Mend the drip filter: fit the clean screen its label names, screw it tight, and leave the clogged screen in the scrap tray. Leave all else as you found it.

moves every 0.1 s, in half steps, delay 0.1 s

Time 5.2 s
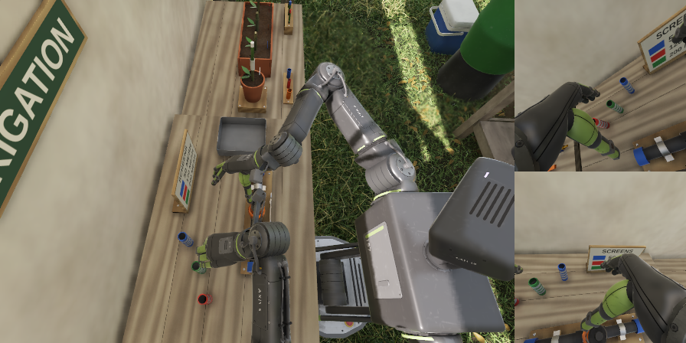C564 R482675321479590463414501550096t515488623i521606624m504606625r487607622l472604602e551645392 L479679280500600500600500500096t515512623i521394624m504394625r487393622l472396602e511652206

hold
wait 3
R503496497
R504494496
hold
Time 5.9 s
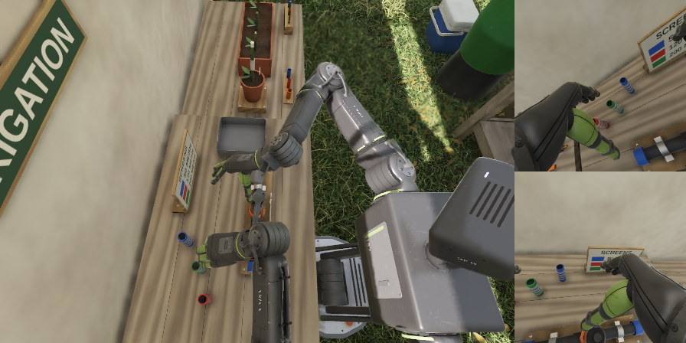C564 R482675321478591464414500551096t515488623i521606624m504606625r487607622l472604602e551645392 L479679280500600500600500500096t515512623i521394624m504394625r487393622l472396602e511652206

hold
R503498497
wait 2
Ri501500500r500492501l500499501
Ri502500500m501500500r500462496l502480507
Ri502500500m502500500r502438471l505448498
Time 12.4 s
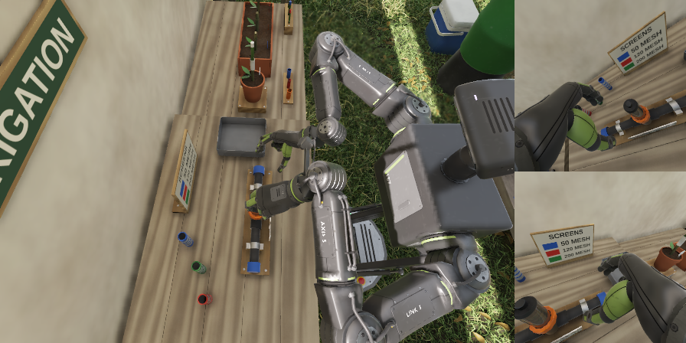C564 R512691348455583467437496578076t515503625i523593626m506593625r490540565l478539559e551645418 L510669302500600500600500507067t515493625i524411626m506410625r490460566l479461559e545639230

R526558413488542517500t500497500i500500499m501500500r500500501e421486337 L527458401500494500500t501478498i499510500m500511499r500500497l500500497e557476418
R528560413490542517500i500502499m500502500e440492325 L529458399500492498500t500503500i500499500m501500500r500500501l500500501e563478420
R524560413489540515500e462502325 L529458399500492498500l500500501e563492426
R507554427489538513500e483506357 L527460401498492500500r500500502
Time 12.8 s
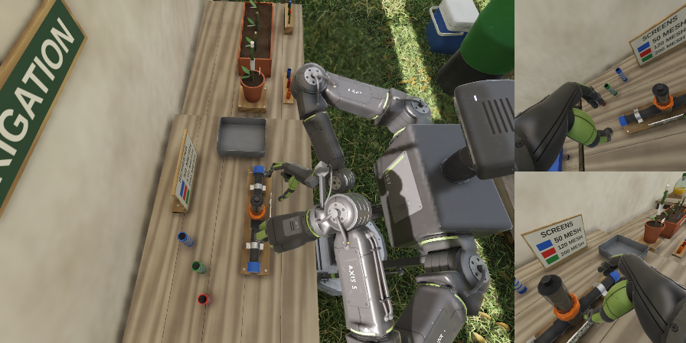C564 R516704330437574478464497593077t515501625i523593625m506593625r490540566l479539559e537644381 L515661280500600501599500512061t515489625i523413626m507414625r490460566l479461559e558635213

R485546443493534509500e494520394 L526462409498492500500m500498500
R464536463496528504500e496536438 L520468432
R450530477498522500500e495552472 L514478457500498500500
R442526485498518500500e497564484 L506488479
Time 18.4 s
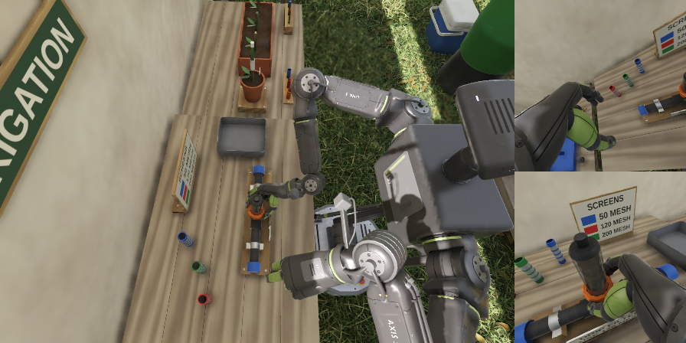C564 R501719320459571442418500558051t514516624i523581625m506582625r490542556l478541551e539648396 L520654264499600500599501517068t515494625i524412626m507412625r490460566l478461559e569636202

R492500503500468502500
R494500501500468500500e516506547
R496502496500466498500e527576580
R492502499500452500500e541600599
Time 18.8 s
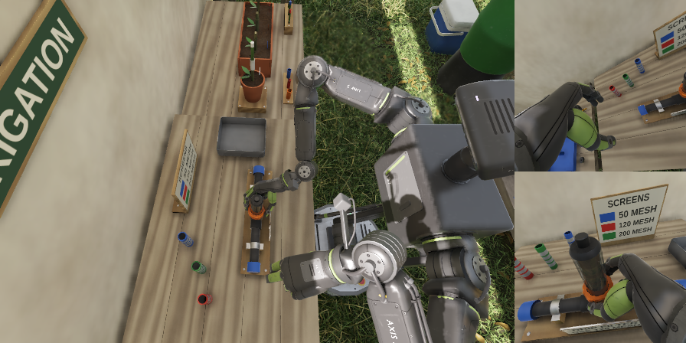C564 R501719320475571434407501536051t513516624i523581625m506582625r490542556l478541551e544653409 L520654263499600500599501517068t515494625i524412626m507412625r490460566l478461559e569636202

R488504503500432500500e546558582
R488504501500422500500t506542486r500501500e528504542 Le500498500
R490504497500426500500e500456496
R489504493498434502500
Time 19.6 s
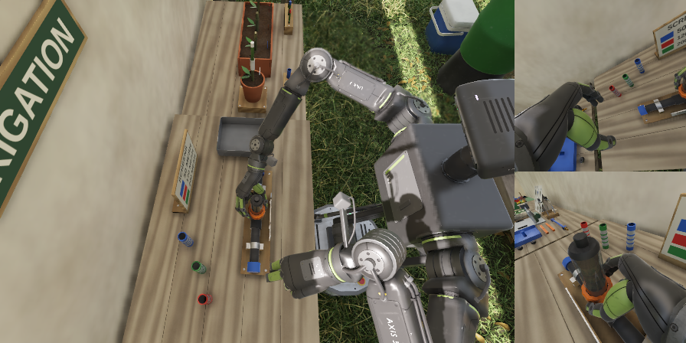C564 R500719320542571443420499439051t517514624i523579625m506580624r490543556l478541551e542641401 L520654264500600500599501517068t515494625i524412626m507412625r490460566l478461559e569636202

R491498489502424500500e463546405
R493498489500428500500
R495500488500440500500
R497498490502458500500
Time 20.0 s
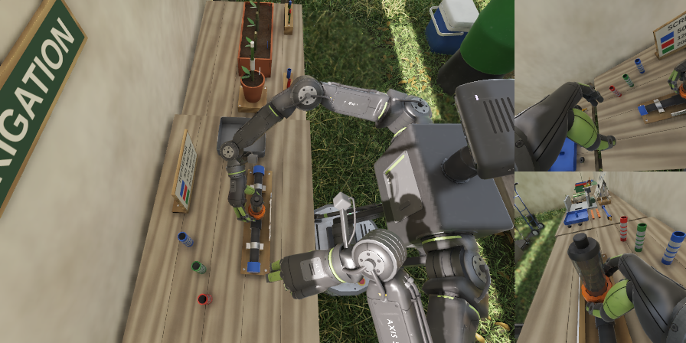C564 R499719320565571472461499408051t517514624i524579625m506580625r490543556l478541551e536652383 L520654264499600500599501517068t515494625i524412626m507412625r490460566l478461559e569636202

R499498492502480500500
hold
hold
Rt501535491i499486498m500487497
R500498496500502500500t500512499i500495500m500495500
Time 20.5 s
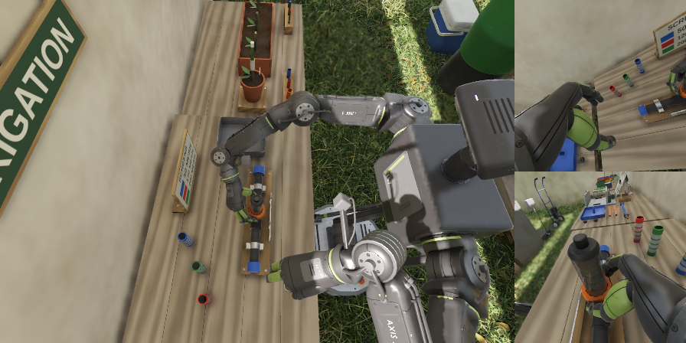C564 R499719320567571478469500405052t517513624i524579625m506580625r490543556l478541551e535656378 L520654264499600500599501517068t515494625i524412626m507412625r490460566l478461559e569636202

R500498496500508500500t500499500i500501500m500501500
R502498496500514500500t500497500i500503500m500503500
R502498500500526500500t500497500i499505500m500505500
R502498504500542500500t500489499i500511500m500511500r500498503l500500503
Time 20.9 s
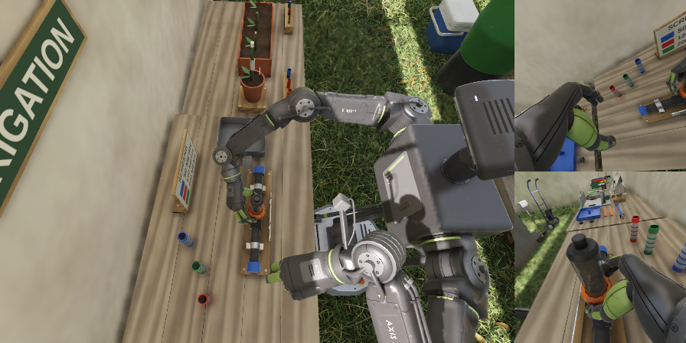C564 R499719319565571471459500409060t516508625i524582625m506583625r490543556l478541551e536652383 L520654263500600500599500517068t515494625i524412626m507412625r490460566l478461559e569636202

R505496508500558500500t499491499i500507500m500506500r500497504l500499503
R507496509500570502500t499495499r500498506l501498506e530444582
R509496509500574502500t499502500l500499503e533452573
R509500507500570500500e530480570
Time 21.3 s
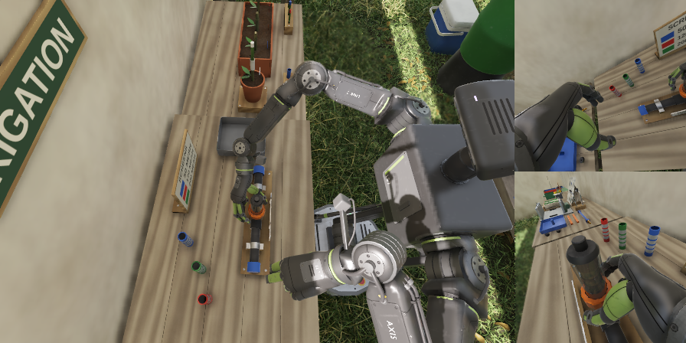C564 R499719319543571444421499438074t515501624i524589625m506589625r490540562l478540556e542640399 L520654263500600500599500517068t515494625i524412626m507412625r490460566l478461559e569636202

R511502505500566500500r500500502l500500502
R512504503502562498500t500502500r500500502
R512502505502560498500r500500502e536614589
R509500505502558500500r500500502l501500501e529618556 Le498500502
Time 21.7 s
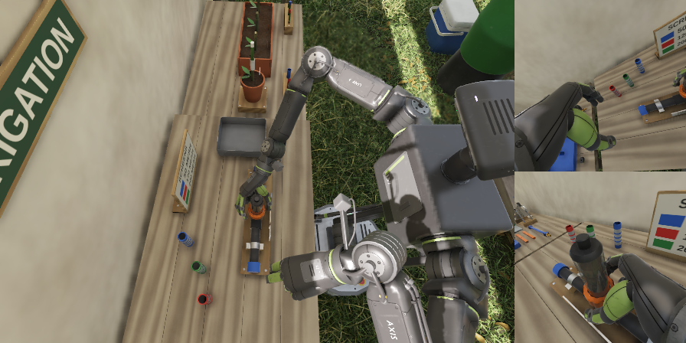C564 R500719319515570431402501480071t515504624i524589625m506589625r490540564l478540558e549654418 L520654263500600500599500517068t515494625i524412626m507412625r490460566l478461559e569636202

R505496506500564502500l501500501e516594521
R506496501500572502500e490554481
R506494497500578502500l500499501e463512443
R507498493500584502500e439480399
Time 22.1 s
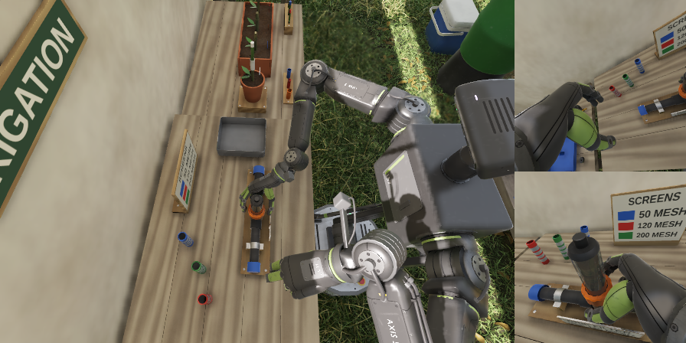C564 R500719320478571433405501532070t515504624i524589625m506589625r490540566l479539559e548667416 L520654264500600500599500517068t515494625i524412626m507412625r490460566l478461559e569636202

R507496493500590502500e436486369
R507496493502594502500e444498350
R507500491502596500500e457484333
R507498489502596500500e472462330
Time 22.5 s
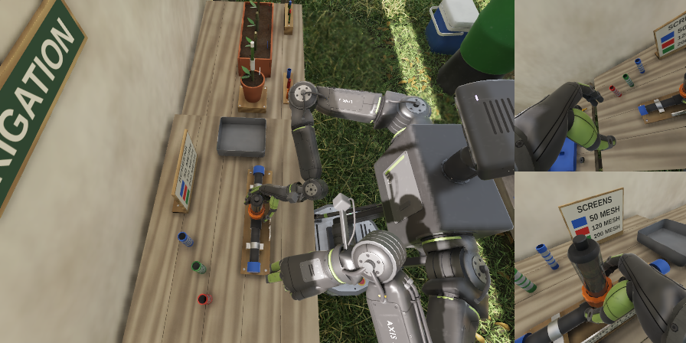C564 R500720320440570461447502585070t515504624i524589625m506589625r490540566l479539560e536664387 L520654263500600500599500517068t515494625i524412626m507412625r490460566l478461559e569636202

R505494489504598502500e492476344
R505496491504596502500e507494363
R503496492502594500500e518484368
R499494492500582500500e526474385 L502498504500500500500e500498498
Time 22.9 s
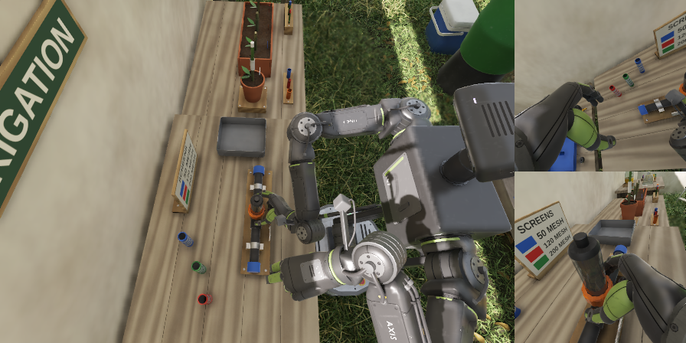C564 R500719320430571511516500599070t515504624i524589625m506589625r490540566l479539560e537660356 L520654263499600500599501517068t515494625i524412626m507412625r490460566l478461559e569636203

R499496494500566500500e528486407 L502500504
R502498498500542500500
L502496504
hold
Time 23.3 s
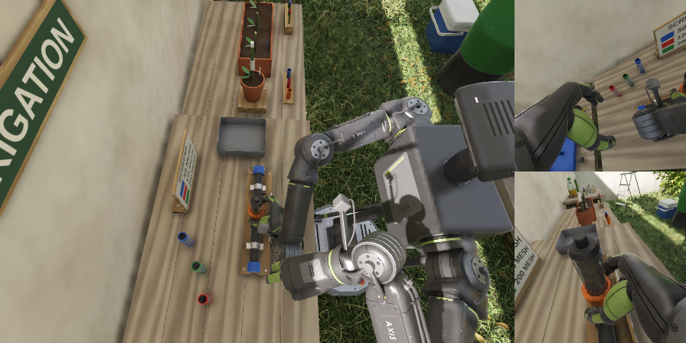C564 R500719319438571534547500588070t515504624i524589625m506589625r490540566l479539560e540659344 L520654263500600500599500517068t515494625i524412626m507412625r490460566l478461559e568636203

hold
R500496502500500500500t500503500i500498500m500499500
Rt500507500i500494500m500495500
R502498500
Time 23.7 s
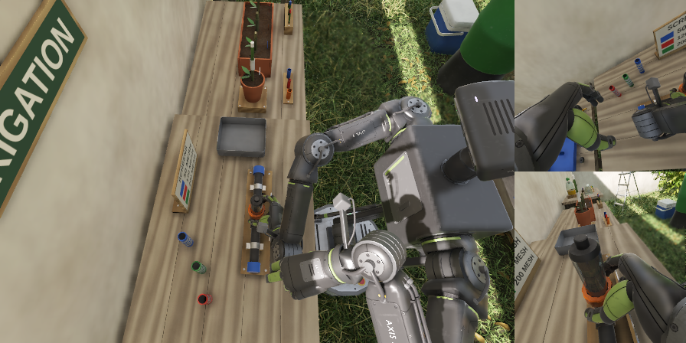C564 R500719319438571534547500588065t515507624i524587625m506588625r490540566l479539560e541659344 L520654263500600500599500517068t515494625i524412626m507412625r490460566l478461559e568636203

Rt500506500i500494500m500495500
Rt500505500i500495500m500495500
Rt500505500i500495500m500495500
Rt500500501i500499500m500500501
Rt500510500i499496500m500497500r500500499l500501499
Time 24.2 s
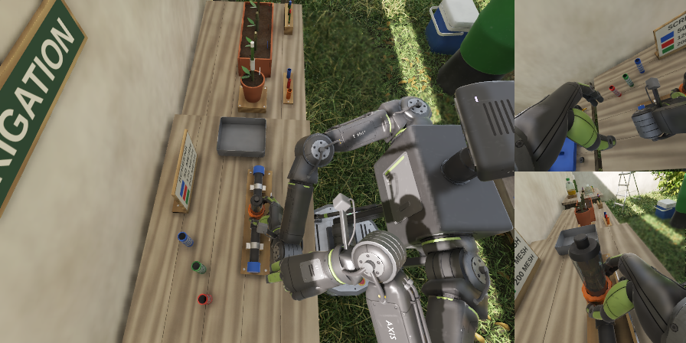C564 R500719319438571534547500588056t515512624i524582625m506583626r490540566l479539560e541659344 L520654263500600500599500517068t515494625i524412626m507412625r490460566l478461559e568636203

Rt501520497i499491499m500492498r500500497l501500497
Rt502525495i499488499m500488497l501501497
Ri499488499r500500497
R505498506500488500500t502525495i499486498m500487497r500500497l501500498
R505498508500470500500r500500497l500500498e487494535
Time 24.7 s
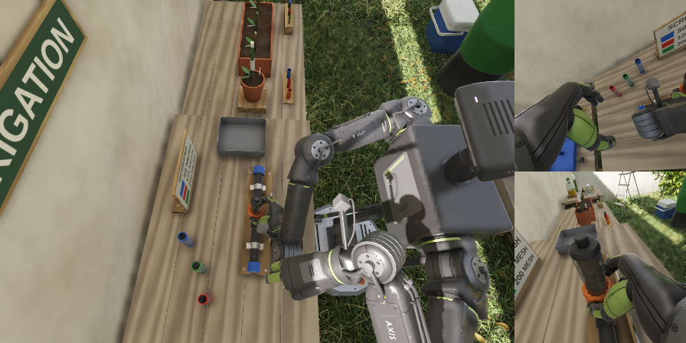C564 R500719319437571531544500590052t516514624i524581625m507581625r490540562l479540556e540658345 L520654263500600500599500517068t515494625i524412626m507412625r490460566l478461559e568636203

R503498510500448500500t501525495r500500497l500500498e480498564
R503498512498426500500e474510593
R501498512498412500500r500501497l500501498e478508608
R497498512500406500500
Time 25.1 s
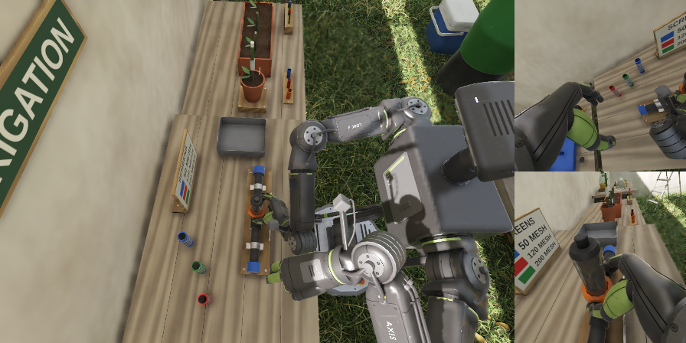C564 R500719319429571502503500600052t516514624i524580625m507581625r490540559l479540554e536659363 L520654263500600500599500517068t515494625i524412626m507412625r490460566l478461559e568636203

R495498512500404500500e498456613
R493498513500404500500t501526495i499488499r499501499l500501498e509456624
R491498511500402500500
R489500509500400500500
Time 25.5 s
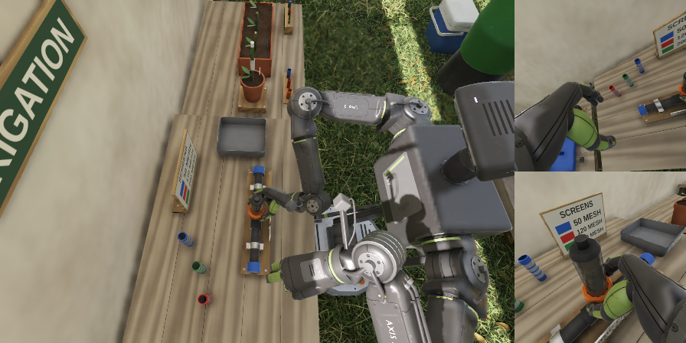C564 R500719320445571455436500577052t515514624i524580625m506581624r490541557l478541552e538649390 L520654263500600500599500517068t515494625i524412626m507412625r490460566l478461559e568636203

R490500505500404498500m499489498r500501499e550522654
R490502505500412498500e557568641
R490502505500418500500e552552602
R492504503500426500500e531516549
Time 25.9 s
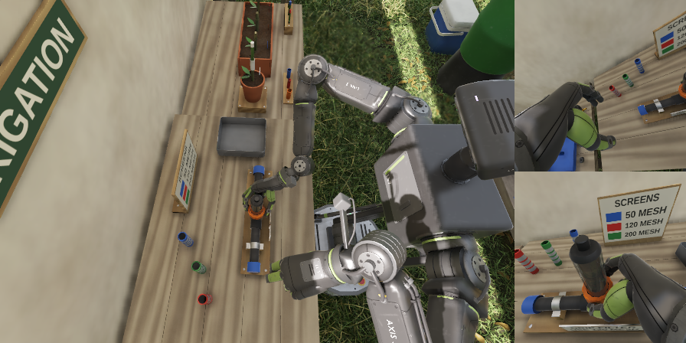C564 R500718320487571431402501520052t515514624i524580625m506581624r490542556l478541551e548656417 L520654264500600500599500517068t515494625i524412626m507412625r490460566l478461559e569637202

R494504499500430500500e507472507
R494504497498434500500
R490502497498436500500
R489500495500434500500e462428397
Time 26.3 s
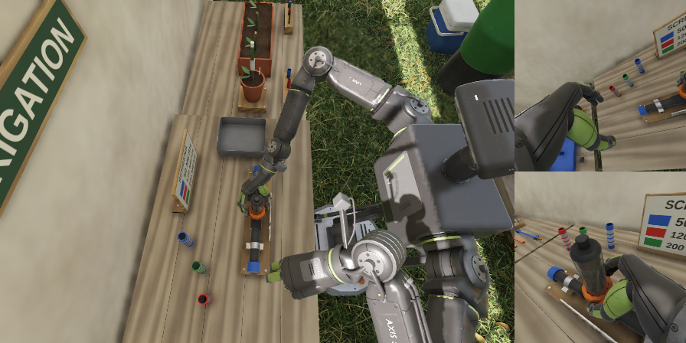C564 R500718320526570434407499462052t516514624i524580625m506581624r490542556l478541551e546644411 L520654264500600500599500517068t515494625i524412626m507412625r490460566l478461559e569636202

R489498493500432500500e463478405
R491498493502430498500e464520417
R491500493502426498500e464546409
R493500493500428500500
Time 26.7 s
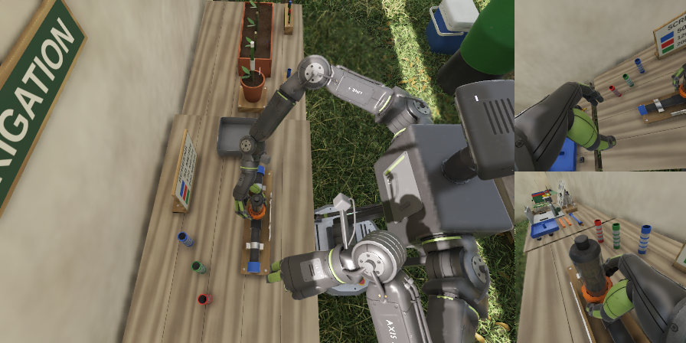C564 R500718320553571453434499425052t516513624i524579625m506580624r490542556l478541551e539645393 L520654263500600500599500517068t515494625i524412626m507412625r490460566l478461559e569636202

R495500490500436500500
R497498492502454500500
R500498496500478500500
hold
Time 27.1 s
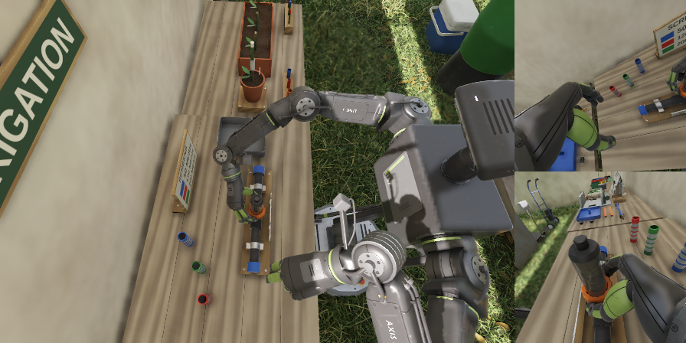C564 R499718320567571478469500405052t516513624i524579625m506580624r490542556l478541551e535655378 L520654263500600500599500517068t515494625i524412626m507412625r490460566l478461559e569636202

Rt499527495m500490499r500501500
hold
Rt499515498i499493499m500494499
Rt500501500i500499500m500499500r500499500
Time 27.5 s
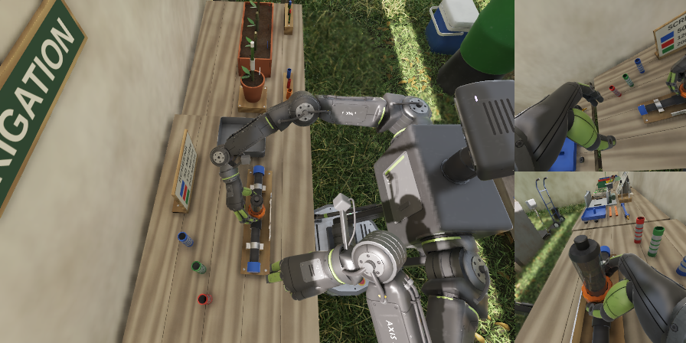C564 R500718320567571478470499405052t516514624i524580625m506581625r490543556l478541551e535656378 L520654263500600500599500517068t515494625i524412626m507412625r490460566l478461559e569636202

R500500498502504500500t500498500i500502500m500501500
R500500498500510500500t500496500i500504500m500503500
R500498500500520500500t500491500i500509500m500509500r500499502l500499501
R502494504500532500500t499491500r500498503l500499503
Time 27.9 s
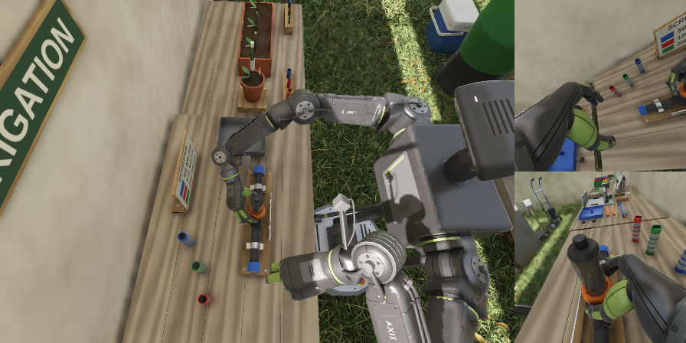C564 R499719320566570474463500407062t516508625i524585626m506585625r490542557l478541551e536653381 L520654263500600500599500517068t515494625i524412626m507412625r490460566l478461559e569636202

R505494506500548502500t499495500m500504500r500499506l501497504
R505496508500564502500t499499500i499501500r500499504l501499505
R507496507498574500500t499501500e531448579
R509498507498572500500r500500502l500500502e532460567
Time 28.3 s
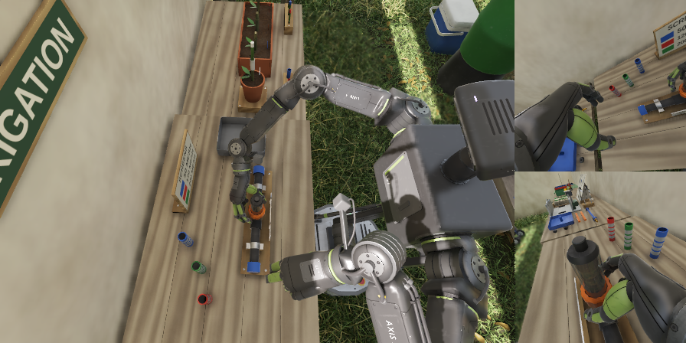C564 R499718320548570447427499432072t515503625i524590626m506590625r490540562l479539556e541641397 L520654263500600500599500517068t515494625i524412626m507412625r490460566l478461559e569636202

R509502507502568500500t500501500r500500502l500500502
R510504503502564500500r500500502
R512502503502562500500r500500502l500500502
R511502505502560500500r500500502e534624581
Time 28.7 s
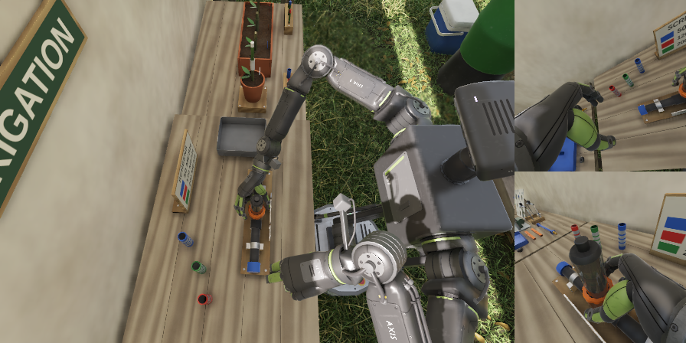C564 R500719319518570431403500474071t515504625i523590626m506589625r490540565l478539559e548650416 L520654263500600500599500517068t515494625i524412626m507412625r490460566l478461559e569637202

R507498507502562500500e524608540
R504496504500568502500e504574504
R506498499500576502500e477534464
R507494493500582502500e449492420
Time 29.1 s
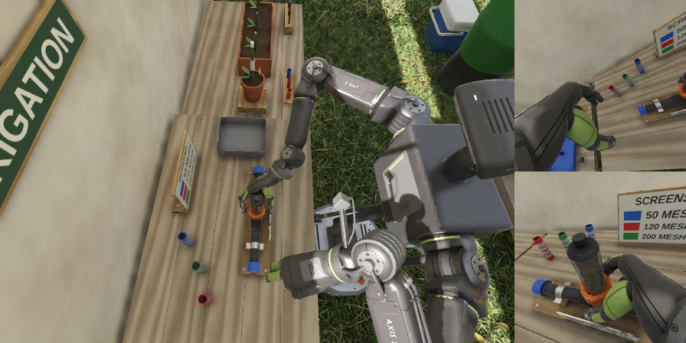C564 R500719321484571431403501524071t515504625i523589626m506589625r490540566l478539559e550666419 L520654264500600500599500517068t515494625i524412626m507412625r490460566l478461559e569636202

R509494493500588502500e435478385
R507496493500592502500e439494363
R507498491502594500500e449492342
R509500489502596500500e464470327 Le500500500
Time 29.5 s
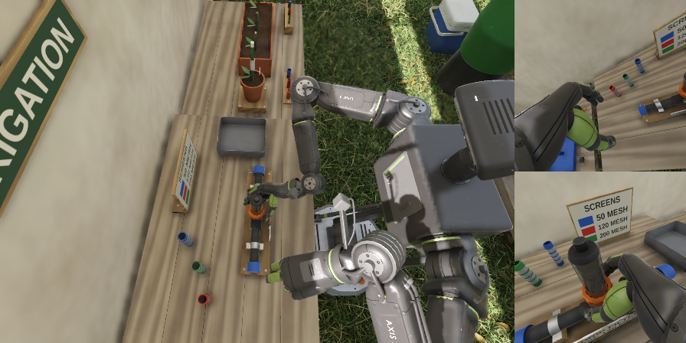C564 R500719320445571456439502579071t515504625i523589626m506589625r490540566l478539559e537664392 L520654263500600500599500517068t515494625i524412626m507412625r490460566l478461559e569636202

R507496489504598502500e482462329
R505494489504598502500e500496351
R503494490502596500500e512496366
R501498492502590500500e523482377 Le498506500
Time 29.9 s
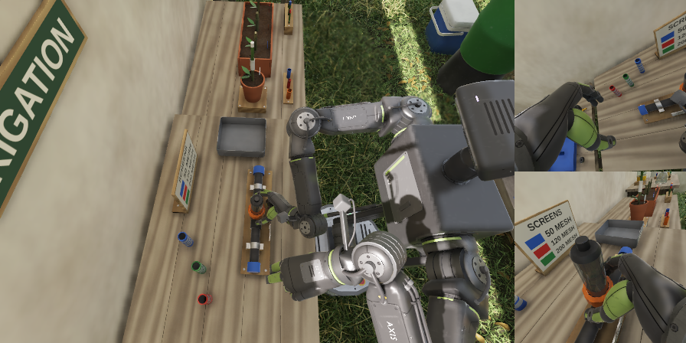C564 R500719320430571504506500600071t515504625i523589626m506589625r490540566l478539559e536661360 L520654263500600500599500517068t515494625i524412626m507412625r490460566l478461559e569636202

R499494494502574502500e527478397 Le498502500
R502496496500554500500
R500496498498530500500
hold
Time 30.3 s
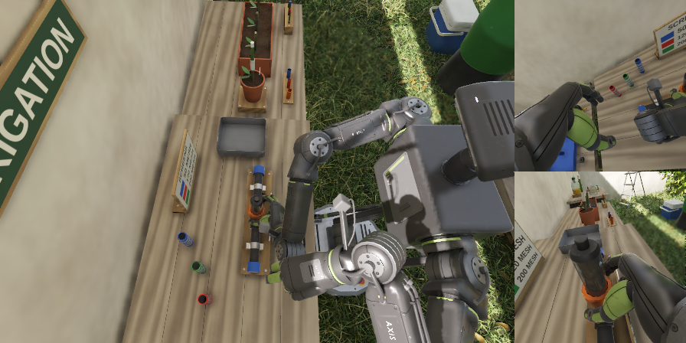C564 R500718319438571533547500588071t515504625i523589626m506589625r490540566l478539559e540659344 L520654263500600500599500517068t515494625i524412626m507412625r490460566l478461559e568636203

R502498504
hold
Rt500504500i500496500m500495500
hold
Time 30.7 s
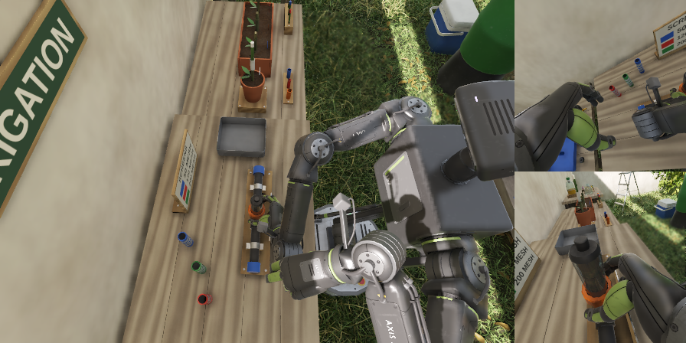C564 R500719319438571533547500588069t515505625i523589626m506588625r490540566l478539559e540658344 L520654263500600500599500517068t515494625i524412626m507412625r490460566l478461559e568636203

Rt500504500i500496500m500495500
Rt500504500i500496500m500495500
Rt500504500i500495500m500495500
Rt500504500i500495500m500495500
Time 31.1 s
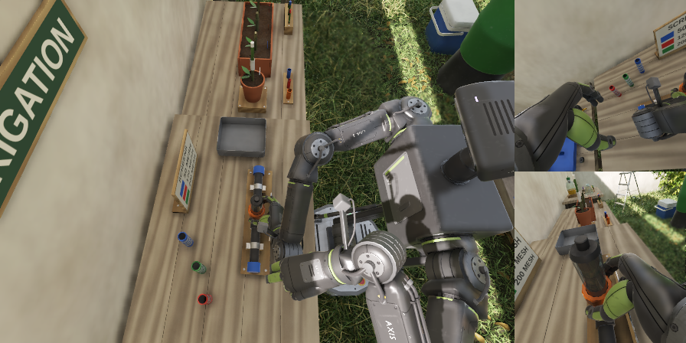C564 R500719319438571533547500588057t515510625i523582626m506582625r490540566l478539559e540658344 L520654263500600500599500517068t515494625i524412626m507412625r490460566l478461559e568636203

Rt500504500i500495500m500501500
Rt500499500i500499500
Rt500509499i500496499m500495499r500500499l501500499
Rt501519498i499492499m500490498r500500497l501500497
R502498502500496500500t502525496i499488499m500487498
R502498504500478500500i499488499r500500497l501500497
R503498508500458500500t501525495i499486498m500486497r500500497e484492546
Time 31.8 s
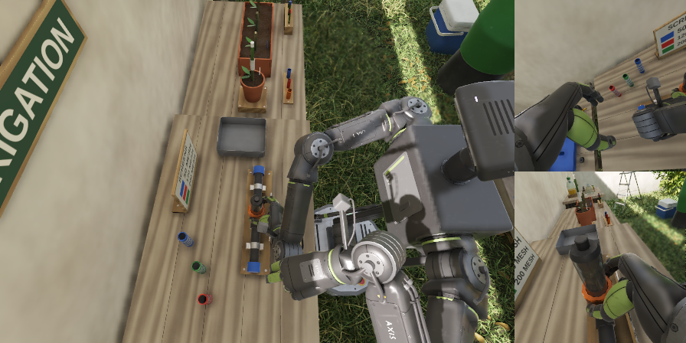C564 R500719319437571531544500590053t515513624i523580625m506581625r490540563l479539557e540657346 L520654263500600500599500517068t515494625i524412626m507412625r490460566l478461559e568636203

R503498512500436500500t501524496r500500497l500500498e475508579
R503498514500418500500r500500497l500500498e474520607
R499498512498410500500e484490608
R497498512500404502500t502525495r500501497l500501498e494460607
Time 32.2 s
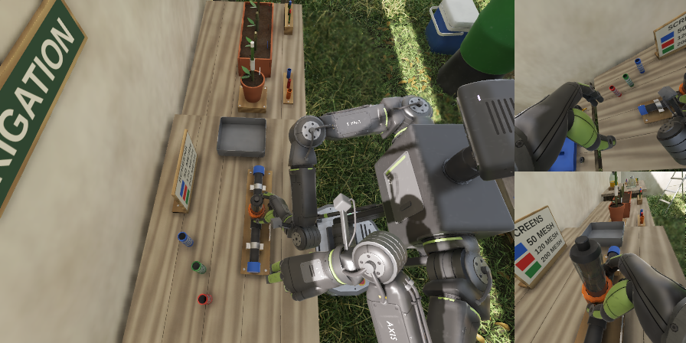C564 R500719320430571495494500600053t515512624i524579625m506580625r491540559l479539554e535657367 L520654263500600500599500517068t515494625i524412626m507412625r490460566l478461559e568637203

R495498512500402500500e505456618
R491498511500402500500e516458631
R491498509500402500500m500488498r499501499l500501499
R493498507500402498500e543484643
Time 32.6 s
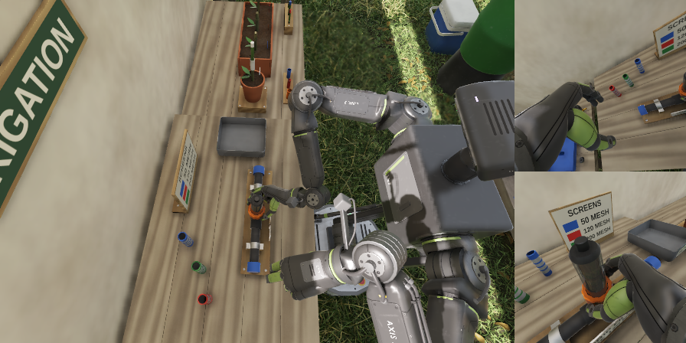C564 R500718320450571450429500570053t515512624i523579625m506580625r491541557l479540552e539648394 L520654263500600500599500517068t515494625i524412626m507412625r490460566l478461559e568637203

R494500505500410498500e553536644
R492502505500420500500t502526496r500502499l500501499e553554618
R494502505500424500500e541536573
R494502501500428498500e519494528
